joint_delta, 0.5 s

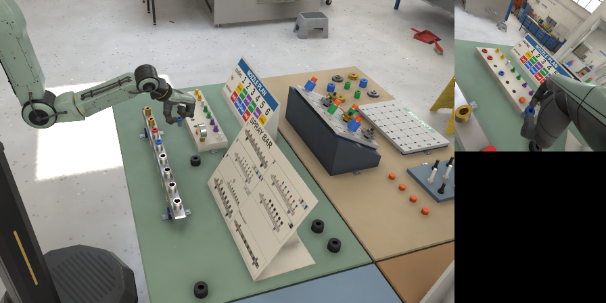R joints 36 -1 111 19 -75 -28, 508 -212 128, 4 0 -100, 99 -13 4, 7, tips 22 37 128, 24 73 130, 8 54 76, -14 52 68. Torso joints 823. Base. Camera -339 -1176 977, 60 52 -61, 67 -74 3

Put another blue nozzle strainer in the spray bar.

R678471580587382369493t501507497i501493496m500500500r500500500 B500500500
